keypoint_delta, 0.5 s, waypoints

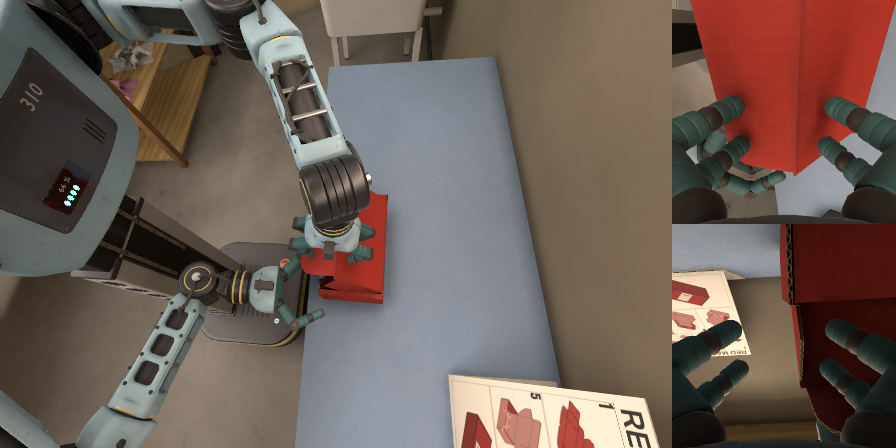R -92 576 107, 97 26 -4, 6 -4 100, 60, tips 19 -38 120, 19 38 120, -19 38 120, -19 -38 120. L -70 524 179, -14 99 2, 98 14 -13, 57, tips 19 37 119, 19 -36 119, -19 -36 119, -19 36 119. Base. Camera 682, -11 91 39, 99 12 0

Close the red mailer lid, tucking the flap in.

R527457407446616600417572581t500500500i500500500m500500500r500500500 L500500499505501500496500501t500500500i500500500m500499500r500500500 B500500500
